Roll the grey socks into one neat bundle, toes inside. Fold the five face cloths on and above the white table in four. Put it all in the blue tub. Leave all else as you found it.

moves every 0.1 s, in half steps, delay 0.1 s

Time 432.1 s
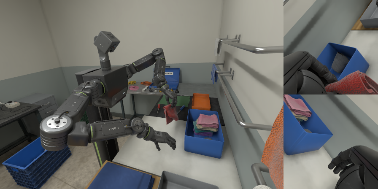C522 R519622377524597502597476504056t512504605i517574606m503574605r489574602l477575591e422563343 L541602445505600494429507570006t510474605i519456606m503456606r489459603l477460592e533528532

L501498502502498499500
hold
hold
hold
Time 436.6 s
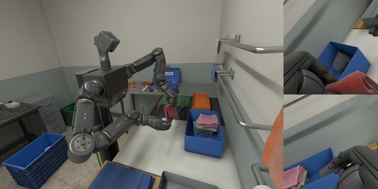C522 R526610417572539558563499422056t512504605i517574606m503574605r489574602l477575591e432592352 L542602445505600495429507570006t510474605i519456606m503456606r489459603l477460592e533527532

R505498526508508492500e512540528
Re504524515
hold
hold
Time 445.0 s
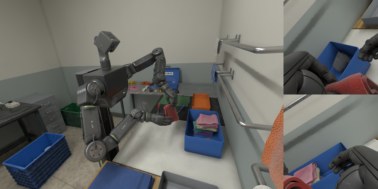C522 R532613431575531558561500421056t512504605i517574606m503574605r489574602l477575591e432616373 L542602445505600495429507570006t510474605i519456606m503456606r489459603l477460592e533527532

R505504505
Re510496497
hold
hold
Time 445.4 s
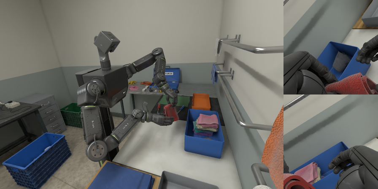C522 R533613432575530558561500421056t512504605i517574606m503574605r489574602l477575591e433617374 L542602445505600495429507570006t510474605i519456606m503456606r489459603l477460592e533527532

hold
hold
R501500502
R503500505
R508502508
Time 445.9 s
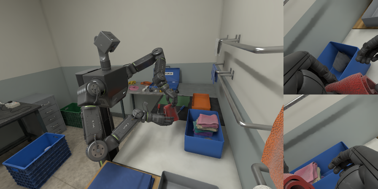C522 R533613432575531558561500421056t512504605i517574606m503574605r489574602l477575591e434616373 L542602445505600495429507570006t510474605i519456606m503456606r489459603l477460592e533527532

R511504511
R514506515
R514506515
R514506515
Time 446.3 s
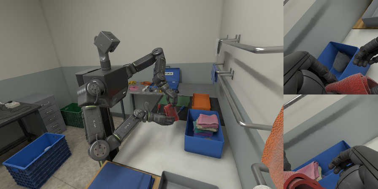C522 R535614433575531558561500421056t512504605i517574606m503574605r489574602l477575591e436617375 L542602445505600495429507570006t510474605i519456606m503456606r489459603l477460592e533527532

R514506515
R516506514
R516506512
R513504511
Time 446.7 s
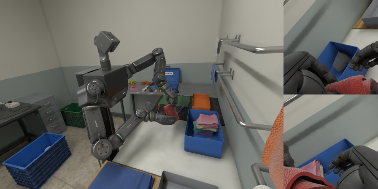C522 R538615436575530558561500421056t512504605i517574606m503574605r489574602l477575591e438618377 L542602445505600495429507570005t510474605i519456606m503456606r489459603l477460592e533527532

R509504510
hold
R501500504
hold
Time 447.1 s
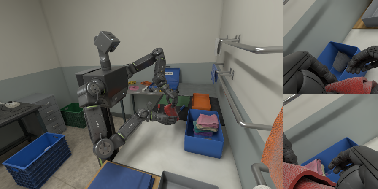C522 R540616437575531558561500421056t513504605i517574606m503574605r489574602l477575591e440619379 L542602445505600495429507570005t510474605i519456606m503456606r489459603l477460592e533527532

hold
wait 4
R493494496
R487490491
R479486485
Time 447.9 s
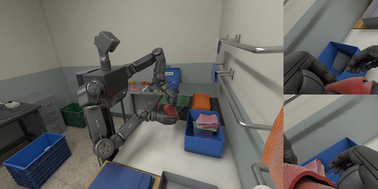C522 R540616437575531558561500421056t512504605i517574606m503574605r489574602l477575591e440619379 L542602445505600495429507570006t510474605i519456606m503456606r489459603l477460592e533527532

R473482483
R470484479e480486472
R467486478e478484471
R469490477
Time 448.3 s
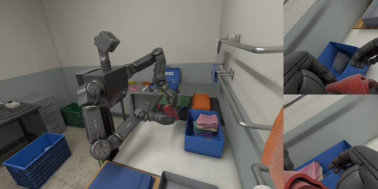C522 R536614434575531558561500421056t512504605i517574606m503574605r489574602l477575591e437618376 L542602445505600495429507570006t510474605i519456606m503456606r489459603l477460592e533527532

R469494477
R470498479
R470504479
R470510479
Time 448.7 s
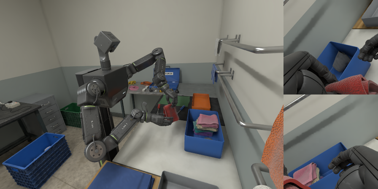C522 R531613430575531558561500421056t512504605i517574606m503574605r489574602l477575591e432616372 L542602445505600495429507570006t510474605i519456606m503456606r489459603l477460592e532527532

R470516479
R470522481
R473526483
R477528483
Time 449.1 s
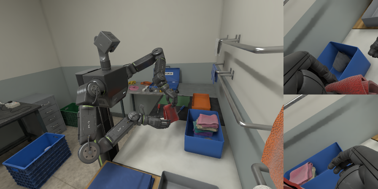C522 R526616427575531558561500421056t512504605i517574606m503574605r489574602l477575591e426614369 L542602445505600495429507570006t510474605i519456606m503456606r489459603l477460592e532527532

R482524488e478492489
R488516493
hold
hold
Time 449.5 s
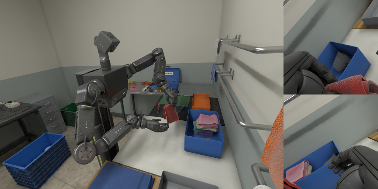C522 R524619425575530558561500421056t512504605i517574606m503574605r489574602l477575591e422613368 L542602445505600495429507570006t510474605i519456606m503456606r489459603l477460592e532527532

hold
hold
R495498497497498503500 L503494505500498500500
R492498492495498505500 L511488510498494499500
R488496485490496509500 L521482515498490499500
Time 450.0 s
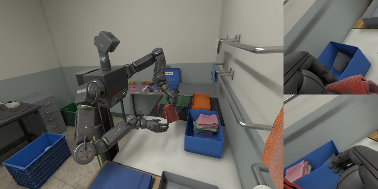C522 R524619424575531558561500421056t512504605i517574606m503574605r489574602l477575591e422613368 L542602445505600495428507569006t510474605i519456606m503456606r489459603l477460592e532527532

R486496477487496512500 L530476519497486497500
R482494470483494515500 L543472522497484497500
R480494464482494517500 L551470521497480497500e491488519
R479492460480492518500 L558474522497480495500
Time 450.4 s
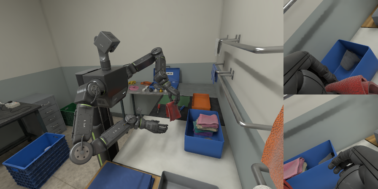C522 R521619420571541557563498423056t512504605i517574606m503574605r489574602l477575591e421608363 L548598448507600494424509564005t510474605i519456606m503456606r489459603l477460592e531527535

R479492460478492518500 L563476520497478495500e498506515
R480490456476492517500 L567484519497480495500e504522515
R481488453473492516500 L573488518496480493500e507526511
R482486449471492514500 L581494516495480491500
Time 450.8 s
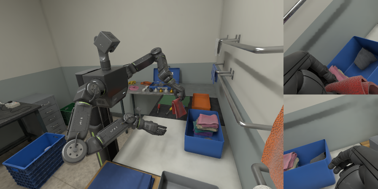C522 R518619414564554555567496426056t512504605i517574606m503574605r489574602l477575591e420600356 L558595451510599493417512555005t510474605i519456606m503456606r489459603l477460592e531527538

R482482447468492513500 L586496512495480491500
R483478445466492513500 L591496509495482491500
R484476442464492514500 L594496504495482491500
R487474443464492512500 L593496498495482489500e513512470
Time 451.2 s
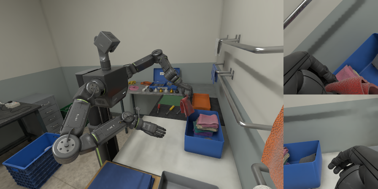C522 R515616405557568546571488430056t512504605i517574606m503574605r489574602l477575591e418590350 L573594452515599492412517545005t509474605i519456606m503456606r489459603l477460592e532531538

R487476443466492511500 L589498493495484489500e513510463
R489476443465492509500 L583500486494488487500
R489476443467492507500 L580502481494494487500
R491476444466490503500 L575504480496496486500
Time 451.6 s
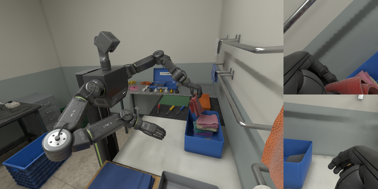C522 R513613395551579534575479437056t512504605i517574606m503574605r489574602l477575591e415580347 L588594451521597491410523538005t509474605i519456606m503455606r489459603l477460592e534533533

R494478446466490503500 L573506478496500486500
R496480447466488503500 L568506477494500487500e513524457
R497480449466490503500 L564508477494500487500e511524458
R499484457469490502500 L558510478494500487500e510526460
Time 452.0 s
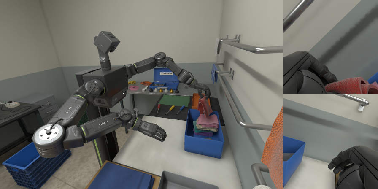C522 R512610385547585522579470446056t512504605i517574606m503574605r489574602l477575591e411573345 L600595447527596489412529536005t509474605i519456606m503455606r489459603l477460592e536536527

R498486461471492501500 L553510480495500489500e510528460
R499488467477492500500 L545512482495500489500e507526465
R499490471481494499500 L539512483495500489500i498512495e508528467
R500492477484494500500 L534512487495500491500
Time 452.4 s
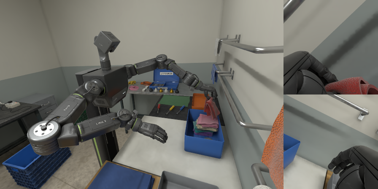C522 R512608378546588511582463455056t512504605i517574606m503574605r489574602l477575591e409569345 L609597444532594487413535536005t509474605i519456606m503455606r489459604l477460592e538540521

R499492482485496500500 L528510488495500491500
R499494488489496499500 L521510492
R500496492491498498500 L515506496498500494500
hold
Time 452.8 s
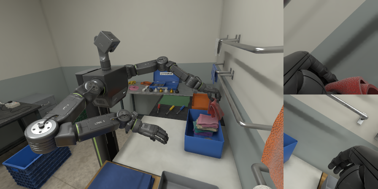C522 R513607375546589505582460460056t512504605i517574606m503574605r489574602l477575591e407567345 L614599442536592485415539535005t510474605i519456606m503455606r489459604l477460592e539544518

L502500499
hold
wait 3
L504498501
L512500499
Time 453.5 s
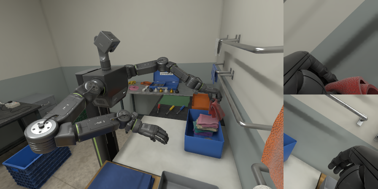C522 R513607374546589504582459461056t512504605i517574606m503574605r489574602l477575591e407567345 L614600441537592485415540535005t510474605i519456606m503455606r489459604l477460592e539545517

L520502497
L524506496
L519510495
L512514499
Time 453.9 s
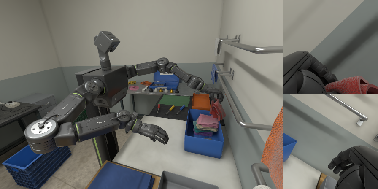C522 R513607374546589504582459461056t512504605i517574606m503574605r489574602l477575591e407567345 L617600440537592485415540535005t510474605i519456606m503455606r489459604l477460592e539546514

L502522501
L495528503
L486528508498500499500
L478524512497500497500
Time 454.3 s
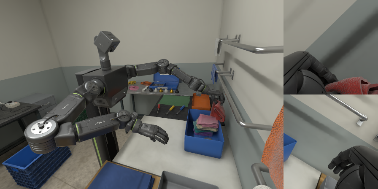C522 R513607374546589504582459461056t512504605i517574606m503574605r489574602l477575591e407567345 L619604440537592485415540535005t510474605i519456606m503455606r489459604l477460592e539549512

L473518514e502510522
L467514515499500496500e500502525
L465512516499500496500
L465512516
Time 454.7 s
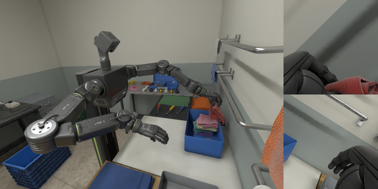C522 R513607375546589504582459461056t512504605i517574606m503574605r489574602l477575591e407567345 L615607441538591484416542535005t510474605i519456606m503455606r489459604l477460592e539551516

L467510515
L471508514498500499500
L476504511
L480502510
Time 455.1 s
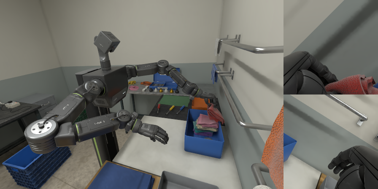C522 R513607374546589504582459461056t512504605i517574606m503574605r489574602l477575591e407567345 L610609444540590484417543535005t510474605i519456606m503455606r489459604l477460592e539551521

L487500506499500498500
hold
L497500503
hold
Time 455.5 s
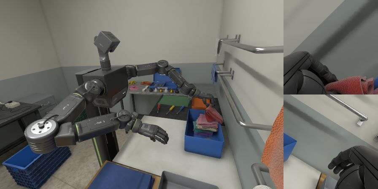C522 R513607374546589504582459461056t512504605i517574606m503574605r489574602l477575591e407567345 L608609444541590483417544534005t510474605i519456606m503455606r489459604l477460592e539552523

hold
hold
hold
hold
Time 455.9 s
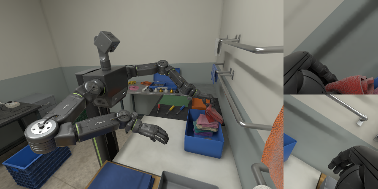C522 R513607374546589504582459461056t512504605i517574606m503574605r489574602l477575591e407567345 L608610444541590483417544534005t510473605i519456606m503455606r489459604l477460592e539552523

hold
hold
hold
hold
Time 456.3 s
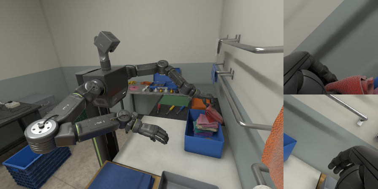C522 R513607374546589504582459461056t512504605i517574606m503574605r489574602l477575591e407567345 L608610444541590483417544534005t510473605i519456606m503455606r489459604l477460592e539552523

hold
L495500503
L489500507
L484502509
L478504510
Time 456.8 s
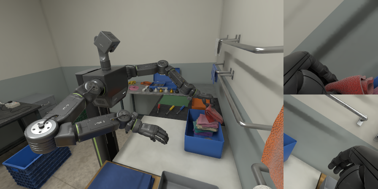C522 R513607374546589504582459461056t512504605i517574606m503574605r489574602l477575591e407567345 L607610445541590483417544534005t510474605i519456606m503455606r489459604l477460592e539552524

L474506511499500498500
L473508514
L471510514e499504513
L471510514498500499500e499504513
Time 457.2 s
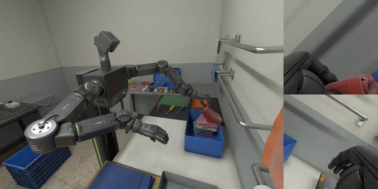C522 R513607374546589504582459461056t512504605i517574606m503574605r489574602l477575591e407567345 L604611446541590483417544534005t510473605i519456606m503455606r489459604l477460592e539553526

L471512514
L471516514499498496500
L472518512
L472518512
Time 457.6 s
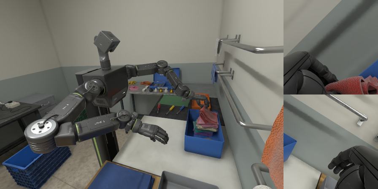C522 R513607374546589504582459461056t512504605i517574606m503574605r489574602l477575591e407567345 L599613448542589482418545534005t510473605i519456606m503455606r489459604l477460592e538553529

L474520511499500498500
L474520511
L476522511498500499500
L478522510
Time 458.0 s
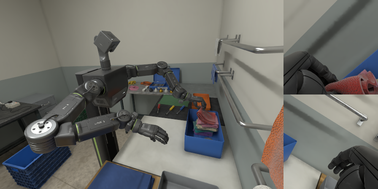C522 R513607374546589504582459461056t512504605i517574606m503574605r489574602l477575591e407567345 L595616450543588483418547534005t510473605i519456606m503455606r489459604l477460592e538556531

L480524510498500499500
L484522509499500498500
L486518508
L489514505499500498500e501506496
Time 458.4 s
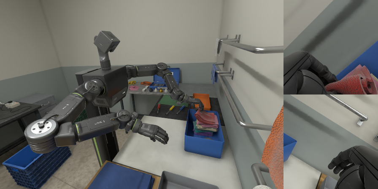C522 R513607375546589504582459461056t512504605i517574606m503574605r489574602l477575591e407567345 L592620451544588482419548533005t510473605i519456606m503455606r489459604l477460592e538559533

L493508504
hold
hold
hold
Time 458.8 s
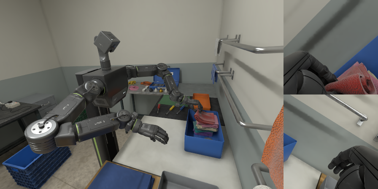C522 R513607374546589504582459461056t512504605i517574606m503574605r489574602l477575591e407567345 L591622451545588482419548533005t510473605i519456606m503455606r489459604l477460592e538559533

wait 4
L499500502
L497504503
L495510503
L495512503
L495514503
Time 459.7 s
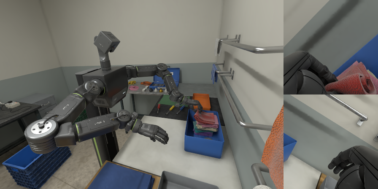C522 R513607374546589504582459461056t512504605i517574606m503574605r489574602l477575591e407567345 L591623452544588482419548533005t510473605i519456606m503455606r489459604l477460592e538560533

L495516503
L495518503
L495518503
L495516503
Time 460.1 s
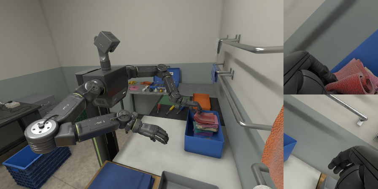C522 R513607374546589504582459461056t512504605i517574606m503574605r489574602l477575591e407567345 L590626452544588482419548533005t510473605i519456606m503455606r489459604l477460592e538562533

L495516503
L496514501
L496512501
hold
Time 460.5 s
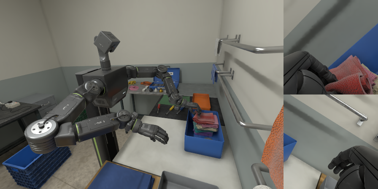C522 R513607375546589504582459461056t512504605i517574606m503574605r489574602l477575591e407567345 L590629452545588482419548533005t510473605i519456606m503455606r489459604l477460592e537564533

L499502502
hold
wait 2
L499492502
L497482503501500502500
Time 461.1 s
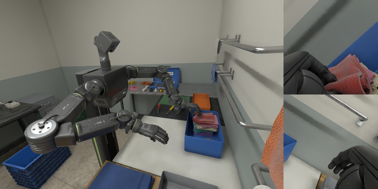C522 R513607375546589504582459461056t512504605i517574606m503574605r489574602l477575591e407567345 L590629452545588482419548533005t510473605i519456606m503455606r489459604l477460592e537564532

L497470503501500504500e502472501
L494462502502500506500e502466501
L493458504504500507500
L493454504504500507500
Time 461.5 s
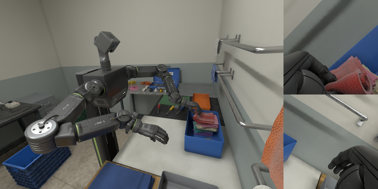C522 R513607375546589504582459461056t512504605i517574606m503574605r489574602l477575591e407567345 L589626452543588482418547534005t510473605i519456606m503455606r489459604l477460592e538561533

L493454504505500511500
L493452504506500513500
L491454505506500515500
L491454505506500515500
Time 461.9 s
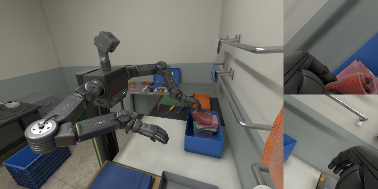C522 R513607375546589504582459461056t512504605i517574606m503574605r489574602l477575591e407567345 L588619453538591485416541535005t510474605i519456606m503455606r489459604l477460592e537555535

L489454505507500517500
L487454506507500519500e496450499
L485454506508500521500
L485456506508500523500
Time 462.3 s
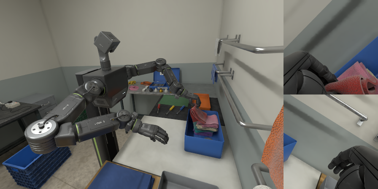C522 R513607375546589504582459461056t512504605i517574606m503574605r489574602l477575591e407567345 L587612453530595488412532536005t510474605i519456606m503455606r489459604l477460592e537548536

L486464508508500521500
L488470508507500517500
L491482505505498511500
L495490503
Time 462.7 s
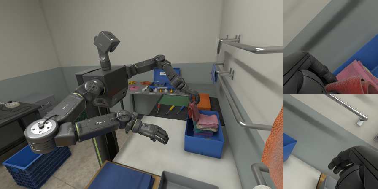C522 R513607374546589504582459461056t512504605i517574606m503574605r489574602l477575591e407567345 L584606454519598492410520538005t510474605i519457606m503455606r489459603l477460592e536541536

hold
L498498501501500502500
L498498501
hold
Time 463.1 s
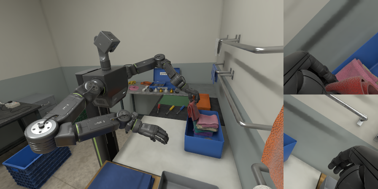C522 R513607374546589504582459461056t512504605i517574606m503574605r489574602l477575591e407567345 L584605455516598493409517537005t510474605i519457606m503455606r489459603l477460592e536540535

L499498502
hold
hold
hold
